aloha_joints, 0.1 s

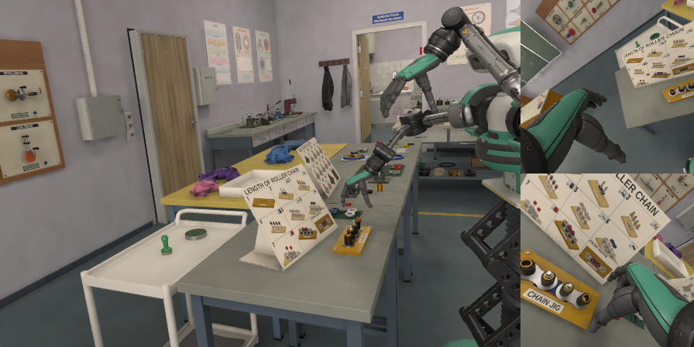R joints 82 47 -95 112 39 -75 90, 507 -139 112, 1 3 -100, 97 -25 0, 59, tips 15 -7 124, 15 92 126, 6 44 75, -10 40 66, -22 39 60. L joints 96 69 -41 118 87 -110 44, 387 280 487, 0 0 -100, -100 0 0, 96, tips 15 12 123, 21 -106 124, 4 -106 125, -13 -107 122, -28 -104 102. Torso joints 299. Base. Camera 582 1341 584, 18 -96 -22, -98 -17 -9
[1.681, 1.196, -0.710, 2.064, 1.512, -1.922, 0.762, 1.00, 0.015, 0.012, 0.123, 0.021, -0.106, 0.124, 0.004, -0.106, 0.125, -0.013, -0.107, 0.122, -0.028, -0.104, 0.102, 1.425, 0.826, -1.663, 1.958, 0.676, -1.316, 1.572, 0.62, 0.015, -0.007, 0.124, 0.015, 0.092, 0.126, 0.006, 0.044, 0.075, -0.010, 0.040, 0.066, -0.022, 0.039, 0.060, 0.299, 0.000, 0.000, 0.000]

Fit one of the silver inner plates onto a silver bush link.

[1.684, 1.195, -0.710, 2.063, 1.512, -1.925, 0.762, 1.00, 0.015, 0.012, 0.123, 0.021, -0.106, 0.124, 0.004, -0.106, 0.125, -0.013, -0.107, 0.122, -0.028, -0.104, 0.102, 1.442, 0.955, -1.673, 1.984, 0.698, -1.246, 1.494, 0.47, 0.015, 0.003, 0.125, 0.015, 0.081, 0.126, 0.006, 0.044, 0.075, -0.010, 0.040, 0.066, -0.021, 0.039, 0.060, 0.298, 0.000, 0.000, 0.000]
